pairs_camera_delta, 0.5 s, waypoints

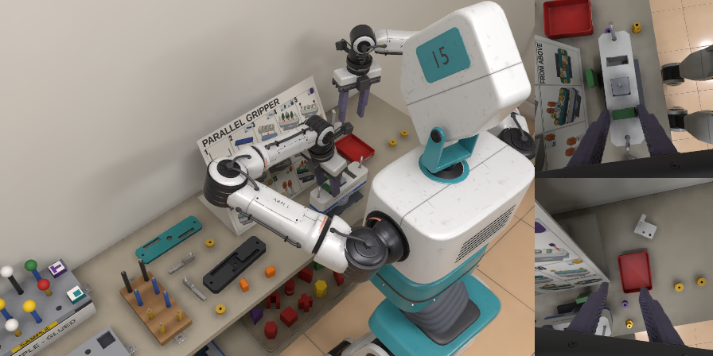R 249 -189 1589, 0 68 74, 93 -28 25, 52. L 171 23 1497, 19 53 83, 67 55 -51, 47. Base. Camera 2070, 0 -67 -74

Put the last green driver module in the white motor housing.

R: position x=-40 y=+89 z=-17 rotation rx=+0.0 ry=-8.8 rz=-9.9 | L: position x=-35 y=-25 z=-50 rotation rx=-4.9 ry=-10.9 rz=-12.7 | base forward=+0 left=+0 turn_left=+0.0
